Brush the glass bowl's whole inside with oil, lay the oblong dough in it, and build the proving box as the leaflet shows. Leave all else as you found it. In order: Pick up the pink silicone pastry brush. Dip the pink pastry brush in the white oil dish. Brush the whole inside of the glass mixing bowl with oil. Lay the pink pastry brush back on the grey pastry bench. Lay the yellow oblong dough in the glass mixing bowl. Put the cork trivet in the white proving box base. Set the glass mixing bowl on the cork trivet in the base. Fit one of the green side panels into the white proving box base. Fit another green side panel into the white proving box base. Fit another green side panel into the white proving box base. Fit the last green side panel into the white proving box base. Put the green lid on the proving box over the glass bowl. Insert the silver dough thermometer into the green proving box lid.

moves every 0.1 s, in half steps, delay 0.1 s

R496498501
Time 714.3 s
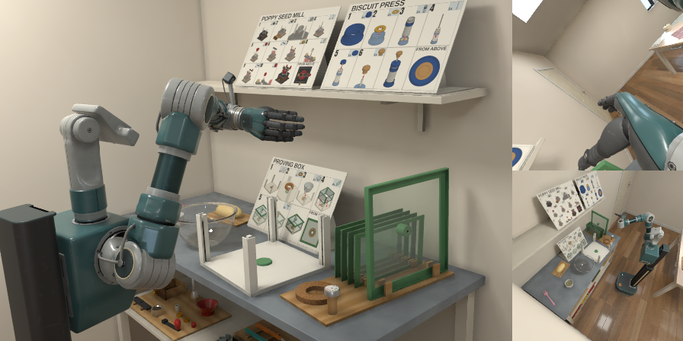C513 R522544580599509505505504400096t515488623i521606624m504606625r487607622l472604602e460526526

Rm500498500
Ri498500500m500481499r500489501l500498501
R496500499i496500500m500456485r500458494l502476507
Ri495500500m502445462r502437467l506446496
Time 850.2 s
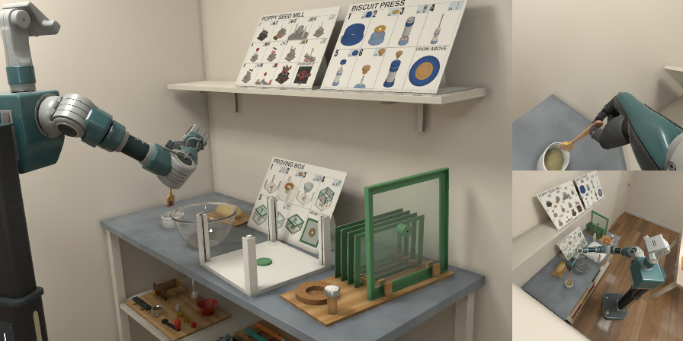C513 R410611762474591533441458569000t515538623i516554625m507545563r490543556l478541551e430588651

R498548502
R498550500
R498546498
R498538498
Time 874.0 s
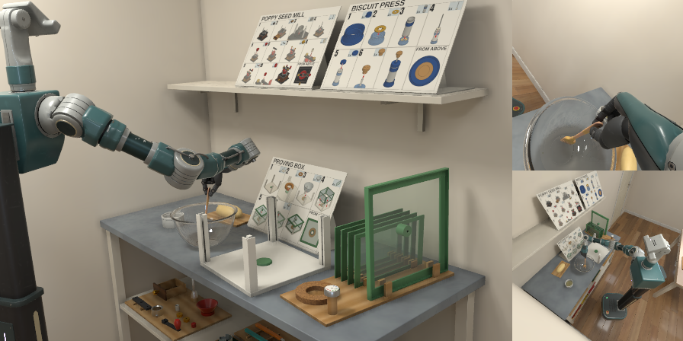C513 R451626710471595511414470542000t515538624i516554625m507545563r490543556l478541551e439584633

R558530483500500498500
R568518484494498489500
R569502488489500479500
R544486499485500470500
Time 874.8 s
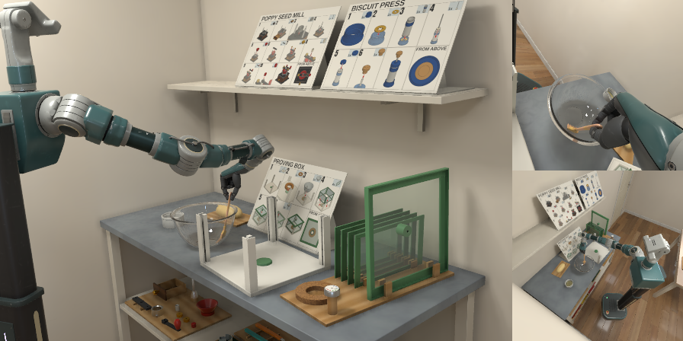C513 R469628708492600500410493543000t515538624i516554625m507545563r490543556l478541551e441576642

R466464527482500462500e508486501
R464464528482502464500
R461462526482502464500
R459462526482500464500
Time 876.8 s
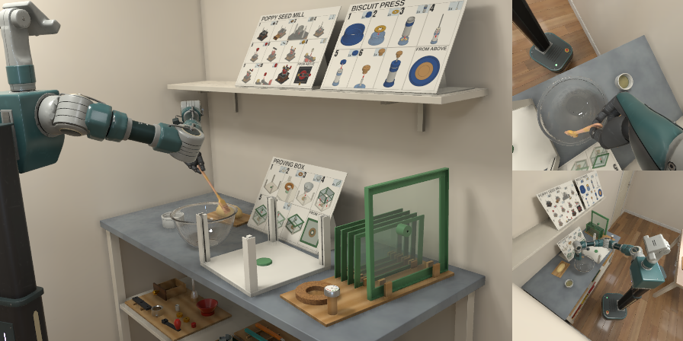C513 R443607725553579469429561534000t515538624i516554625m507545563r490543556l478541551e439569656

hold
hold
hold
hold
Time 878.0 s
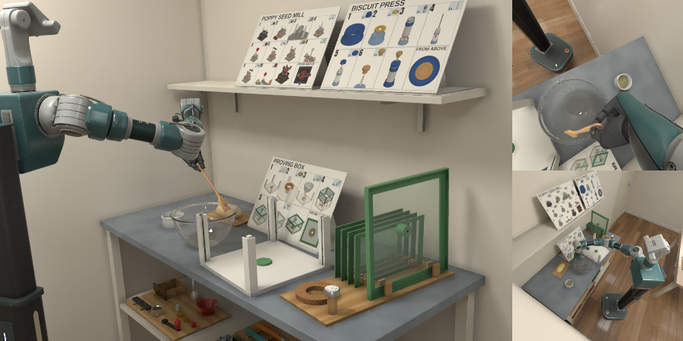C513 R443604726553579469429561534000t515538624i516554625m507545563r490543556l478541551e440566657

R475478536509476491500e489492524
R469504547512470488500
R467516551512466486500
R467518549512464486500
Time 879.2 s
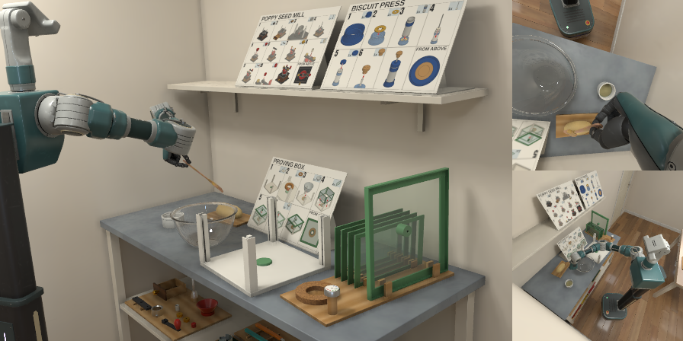C513 R426607755572564528435576496000t515538624i516554625m507545563r490543556l478541551e431566671

R473510522501478492500
R482506515501486494500
R489502506502492498500
hold
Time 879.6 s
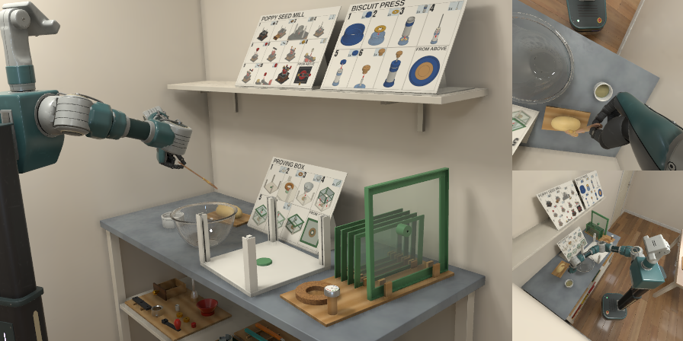C513 R421609761571559539441580486000t515538624i516554625m507545563r490543556l478541551e428567674

hold
hold
B501501500
B504506500
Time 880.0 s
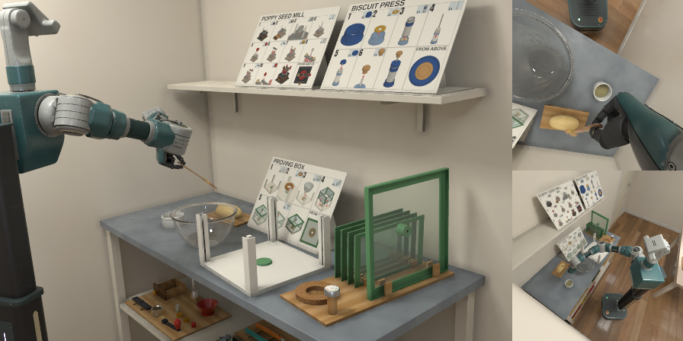C513 R420609762570559541441580486000t515538624i516554625m507545563r490543556l478541551e428567674

B509517500
B516530500
B523542501
B528550502
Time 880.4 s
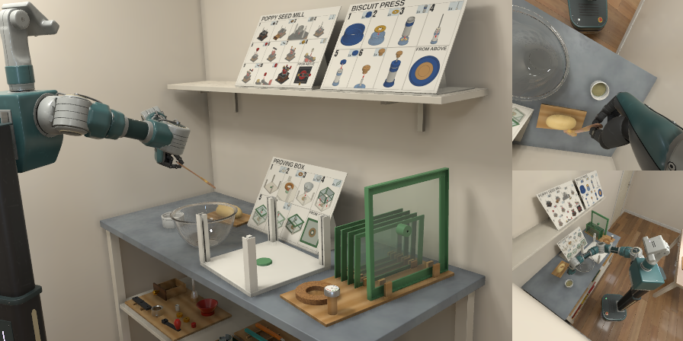C513 R417609766570559541441579486000t515538624i516554625m507545563r490543556l478541551e423567680

B531555502
Ri502489496 B532556501
R503498493 B531555500
B528550500
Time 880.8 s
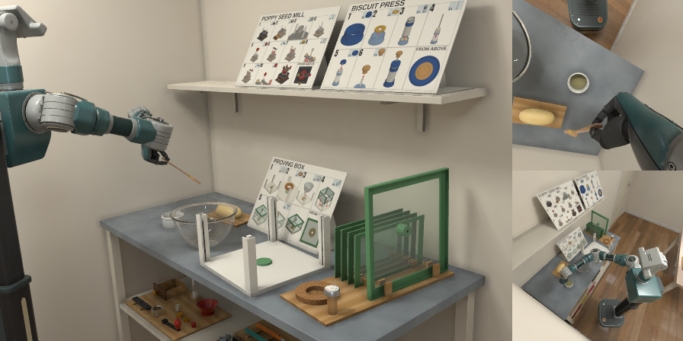C513 R399609787570559541441580486000t515538624i516553625m507545563r490543556l478541551e408567700

B524543501
B519533501
B512521500
B505508500
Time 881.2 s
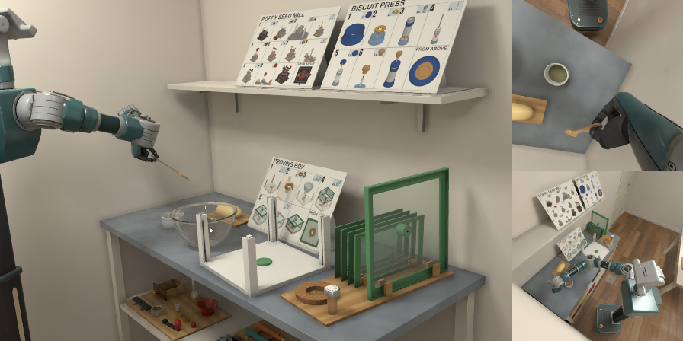C513 R385609804570559541441580486000t515538624i517553625m507545563r490543556l478541551e395567716

hold
hold
hold
hold
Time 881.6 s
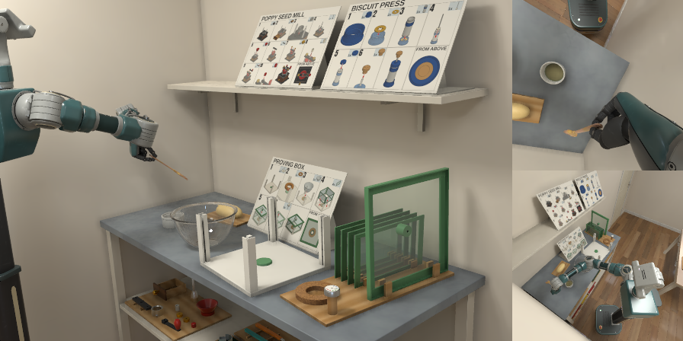C513 R385609805570559541441580486000t515538624i517553625m507545563r490543556l478541551e393567718

hold
hold
hold
hold
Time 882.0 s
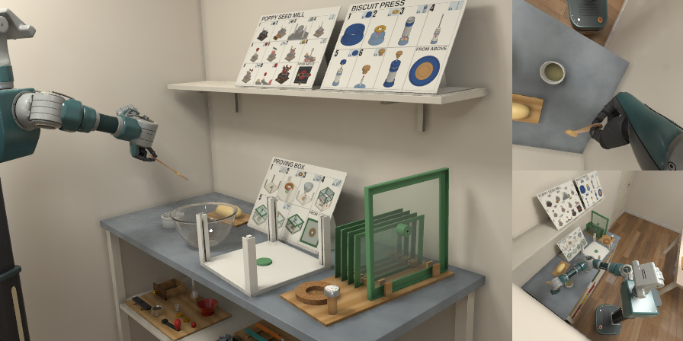C513 R384609806570559541441580486000t515538624i517553625m507545563r490543556l478541551e393567718

hold
hold
R490508503500496498500
R483518509499492494500
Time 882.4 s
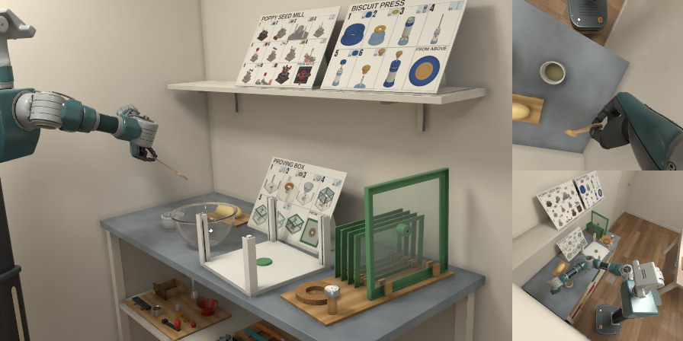C513 R385609805570559541441580486000t515538624i517553625m507545563r490543556l478541551e393567718

R474532514497486492500
R466542519496480488500
R459556522498476486500
R453566525498472484500
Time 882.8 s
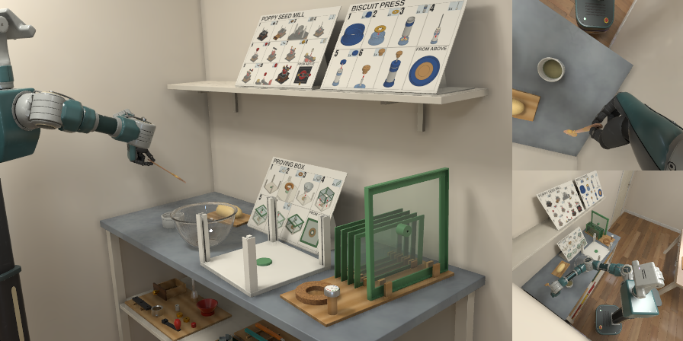C513 R380616809568556546447582479000t515538624i517553625m507545563r490543556l478541551e389569721

R451572524498470484500
R454574519498472484500
R468570513499482490500
R481564505499490494500
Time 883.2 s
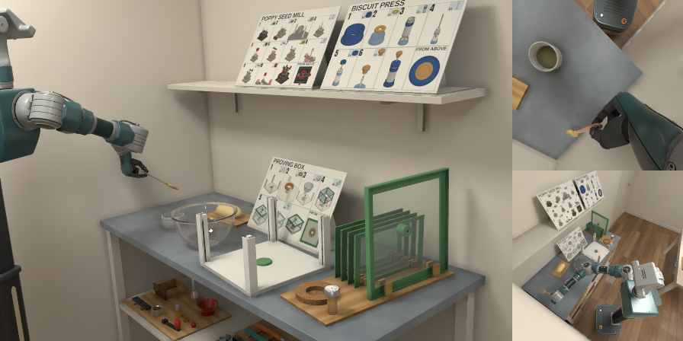C513 R371630815564550559462587468000t515538624i517553625m507545563r490543556l478541551e381574725

R492548499
R496532499
R498516498
hold
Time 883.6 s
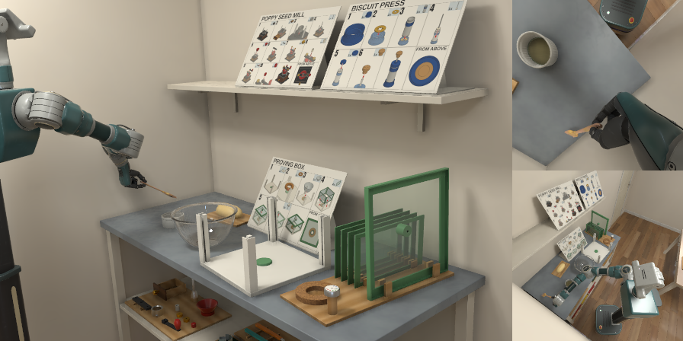C513 R369641816563549561466587466000t515538624i517553625m507545563r490543556l478541551e377578726

hold
hold
R501502506500504500500t501510497i502490496
R504508516500512500500
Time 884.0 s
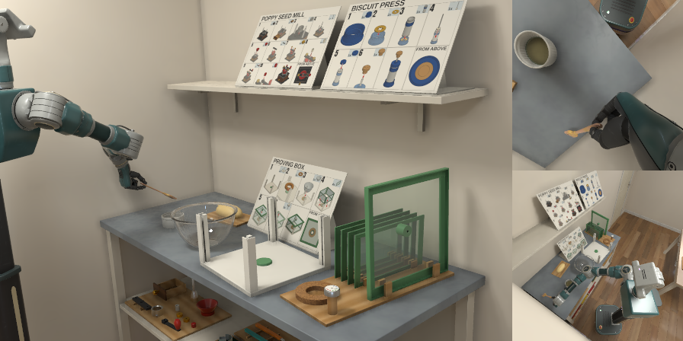C513 R369642815562549561465587466000t515538624i517553625m507545563r490543556l478541551e377579726

R506516527502520500500t501509497i501491496
R507522533502524500500
R506528527500522500500i501492497
R502534516500516500500
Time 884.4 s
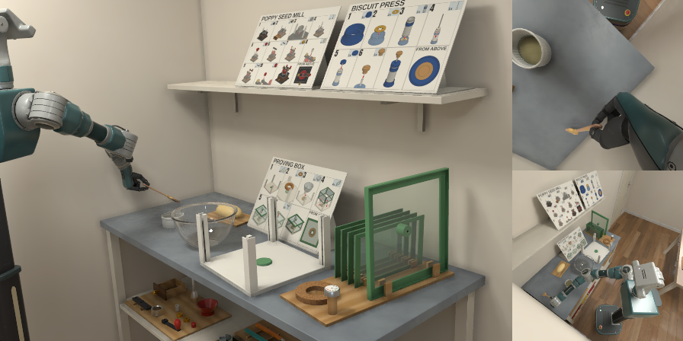C513 R371645820569548553461587471000t515537624i516553625m507545563r490543556l478541551e369579731

R496540503500508500500
R491542493
R488542490
R486542490t501508498
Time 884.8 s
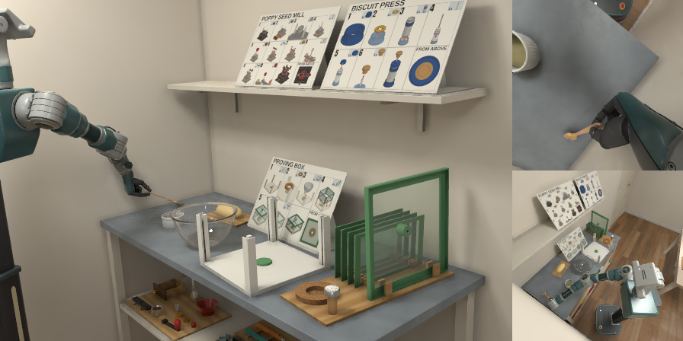C513 R371653822573549548459587473000t515538624i517554625m507545563r490543556l478541551e360581734

R484538490
R484532490
R486530488
R486528488
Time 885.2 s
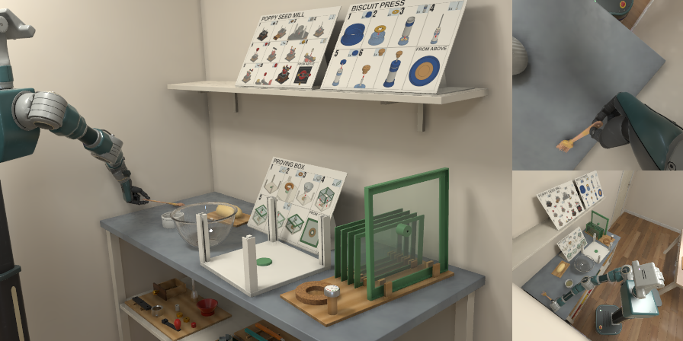C513 R369661821573549548459587473000t515538624i517554625m507545563r490543556l478541551e355584734

R486526490
R486522490
R491512491
hold
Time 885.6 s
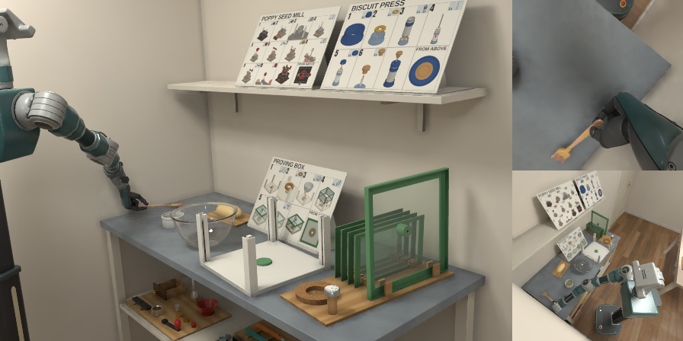C513 R367667819573549548459587473000t515538624i517554625m507545563r490543556l478541551e351586734

hold
hold
R498498498
Rt501503499i501495498
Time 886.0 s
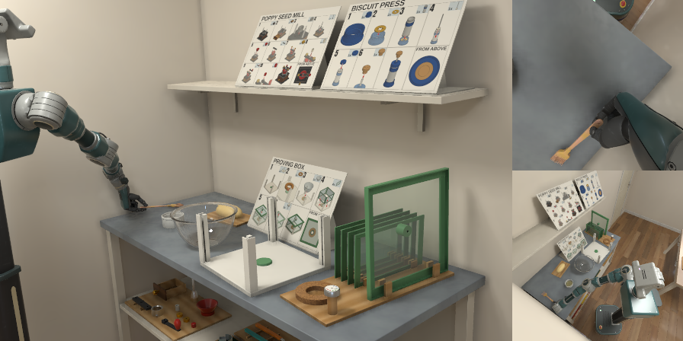C513 R366668819573549548459587473000t515538624i517555625m507545563r490543556l478541551e351586734

Rt499500500i500499500
Rt500499500i500501500
Rt500498500i500501500
Rt500497500i500502499
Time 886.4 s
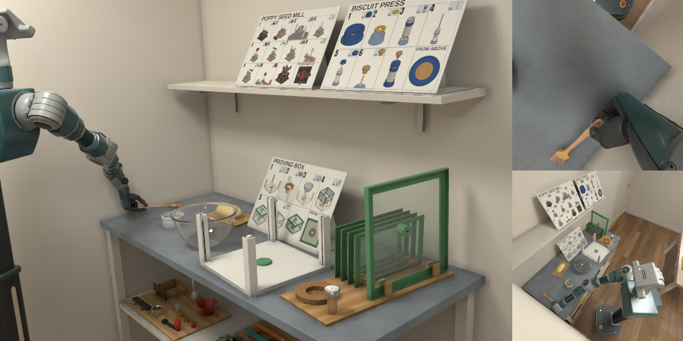C513 R366668819573549548459587473000t515537624i516556626m507545563r490543556l478541551e350586734

Rt500497500i499502500
Rt500495500i499506500m500499504r500498504l500499502
Rr500499503l500498505
Rm500499508r500498507
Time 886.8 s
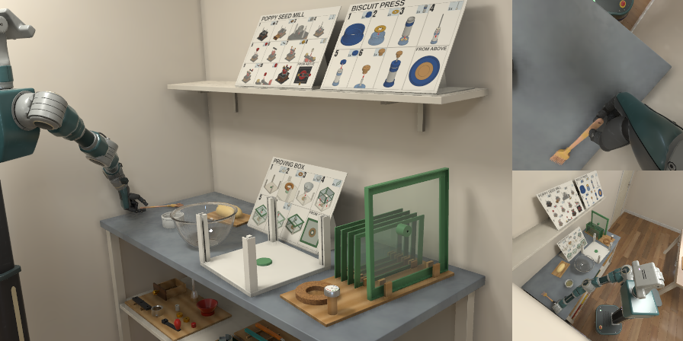C513 R366668819573549548459587473005t515533624i516561626m507544565r490542558l478541553e350586734

Rm500500505
Rm500501504r500500504l501500502
Rm500500502r500500502
Rm500500503r500500502l500500502
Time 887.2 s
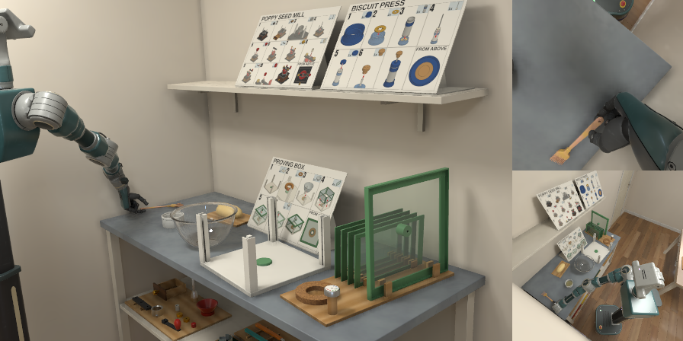C513 R366668819573549548459587473007t515531624i516563626m507544571r490541564l479539557e350586734

Rl500500502
hold
R493498493
R482498487
R473498480
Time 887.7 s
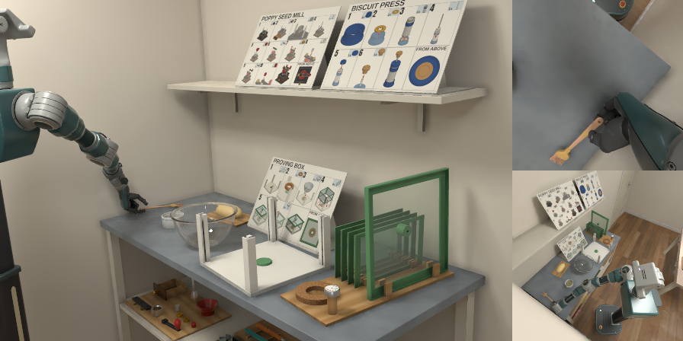C513 R366668818573549548459587473007t515531624i516563626m507544574r490541565l478539559e351586734

R466498477
R470490478
R478474485
R491452493e531484501
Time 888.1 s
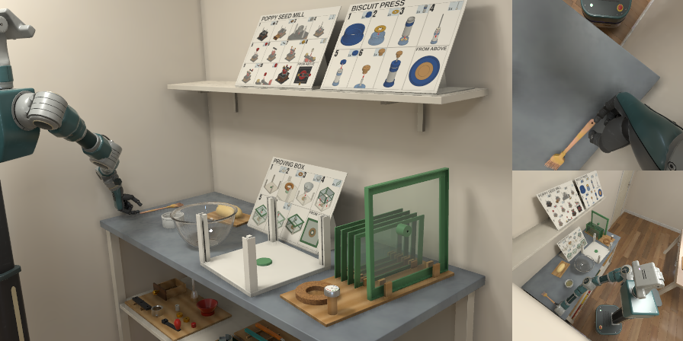C513 R360667814573549548459587473007t515531624i516563626m507544574r490541565l478539559e354588731

R500434500
R509422505
R511416506
R511424506
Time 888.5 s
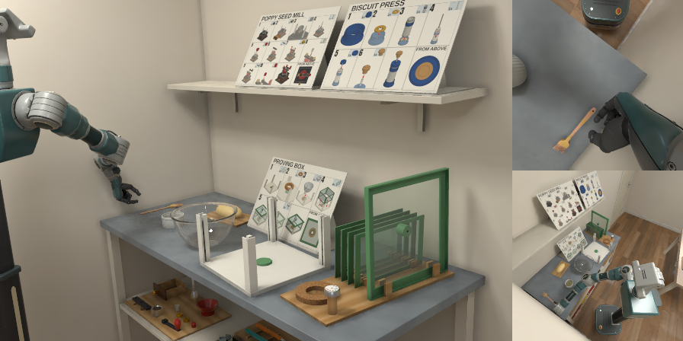C513 R361653815573549548459587473007t515531624i516563626m507544574r490541565l478539559e363584731

R507444503
R502466502
hold
R498496500
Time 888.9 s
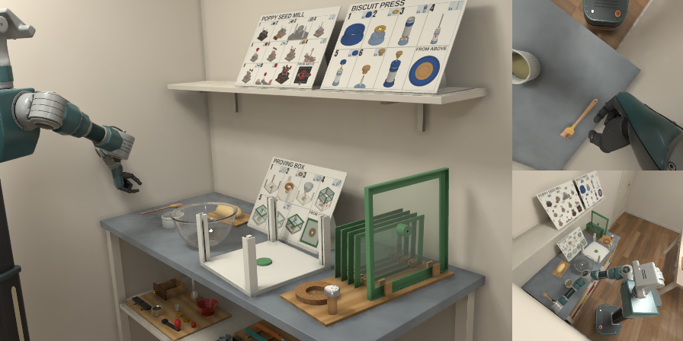C513 R362643816573549548459587473007t515531624i516563626m507544574r490541565l478539559e368580731

hold
R498498498
R498490498
R498474498
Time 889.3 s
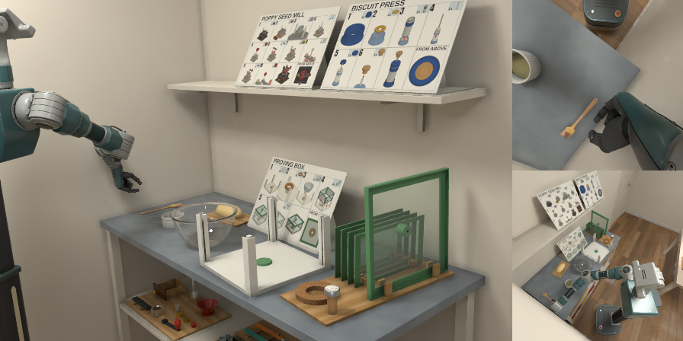C513 R362643816573549548459587473007t515531624i516563626m507544574r490541565l478539559e367580731

R498456498
R498440498
R498440498
R498450498
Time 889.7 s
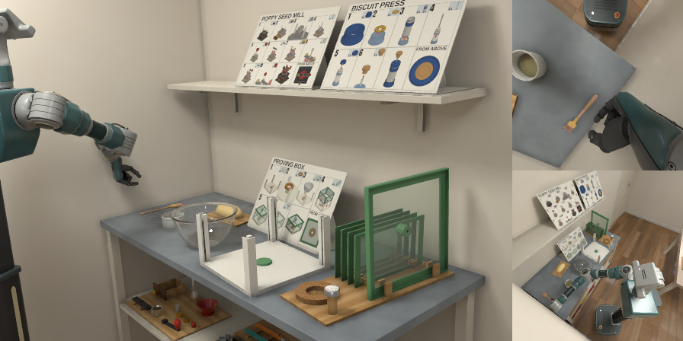C513 R362633816573549548459587473007t515531624i516563626m507544574r490541565l478539559e370577731

R498468498
hold
R498496498
hold
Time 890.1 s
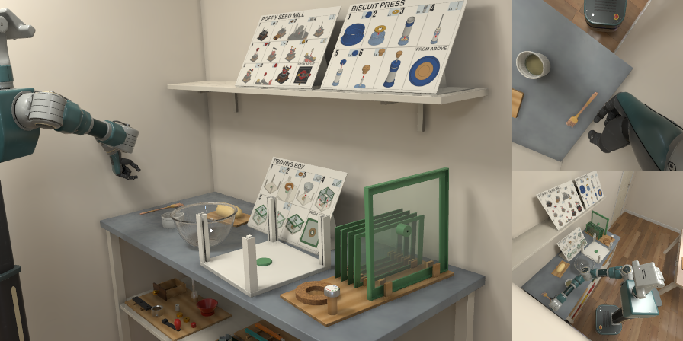C513 R362628816573549548459587473007t515531624i516563626m507544574r490541565l478539559e372574732

hold
Rt500497501i499504500m499500501
Rt500482503i499521500m499503511r499501504l500500502
Rt499459499i499545494m497526535r498508528l501500517
Rt500445487i501555485m497564538r496543548l497519540
Rt498454483i503542483m497578520r494575537l492561538
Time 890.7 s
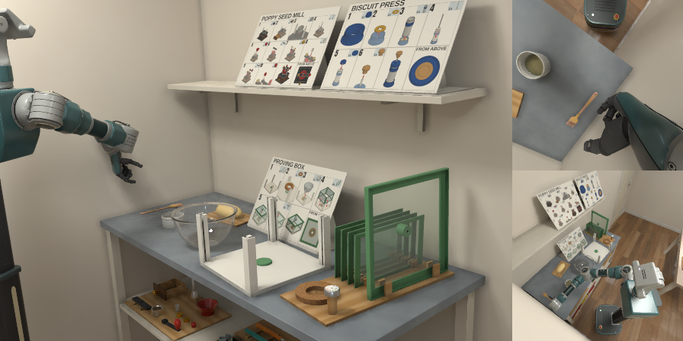C513 R362628816573549548459587473060t515502626i514597624m504557601r490543585l479538571e372574732

Rt498473484i506521488m500555500r497575510l490580508
Rt501488490i505509493m501524493r502548490l492561485
Rt502495495i503504497m501510495r503519491l499529480
Rr502508495
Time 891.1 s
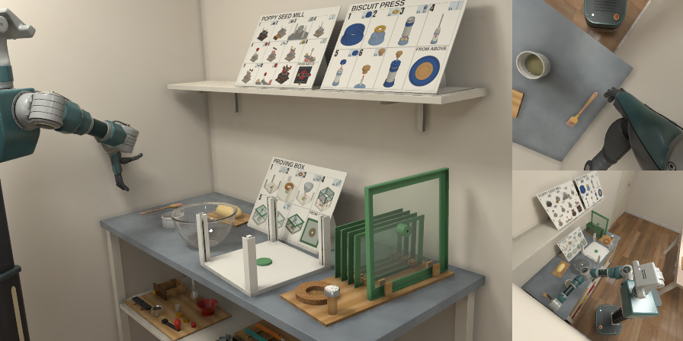C513 R362628816573549548459587473096t514465608i520629608m503626610r486626607l468619590e372574732

R500498498502504500500t500507506i500494505m501496505r501495505l504494507
R503498495504508501500t500512510i500488510m500489510r501490509l503490510
R511500492507514505500t500511509i500488510m500488510r500489509l502490510
R519502491509520509500t500509506i500488509m500487509r500488508l500490508
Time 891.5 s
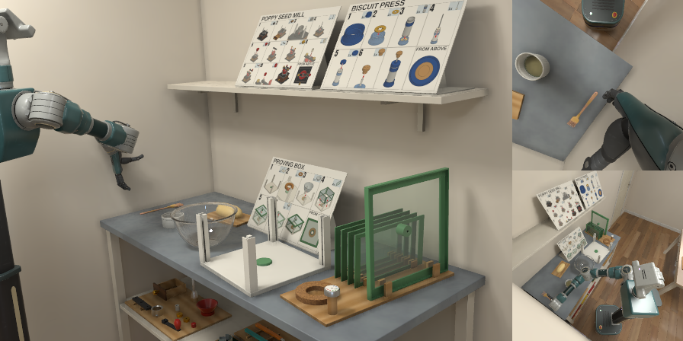C513 R363628816574549546457587477096t515472614i521622614m504622616r488622612l472616594e372575732

R525502490512526510500i500487508m500486508r500488508l500489508
R526502488514530512500t500504502i500487507m500488505r500488506
R530502485514534512500t500504502i500492504m500494503r500495503l500496503
R530502487514534512500t500506503m500497501r500496501
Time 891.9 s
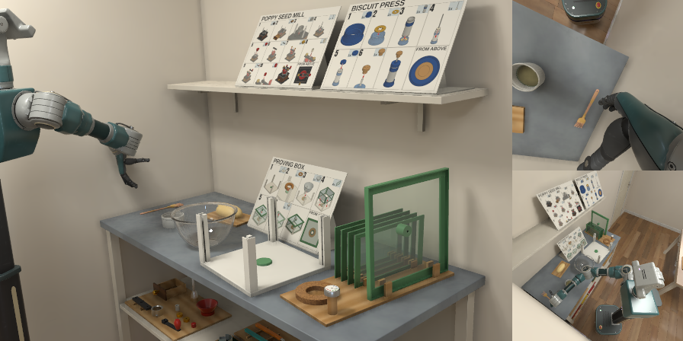C513 R369629813578551535448585494096t515480619i521606624m504606625r487607621l472604602e375576729

R530502487516534514500t500508504m500499500
R530502487516534514500t500505502e521504481
R532500487516534512500t500504502i500502500m500501500
R532500487516534512500t500504501i500498500m500499500
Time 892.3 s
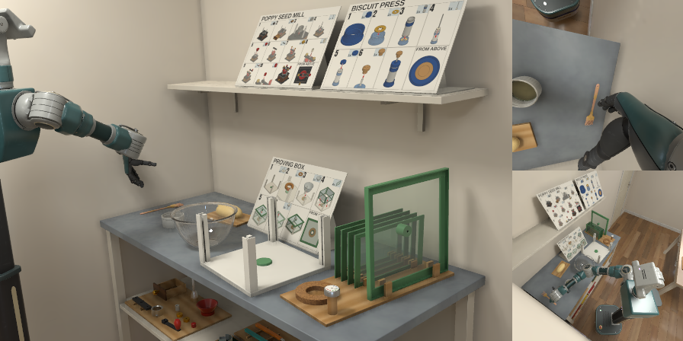C513 R376629810580555521441579517096t515488623i521605625m504605625r488605621l472603603e380578724

R532502485514534514500t500500501i500499501m500499500
R532502485514532514500t500501500m500499500
R532502487516532512500
R532502487516534512500
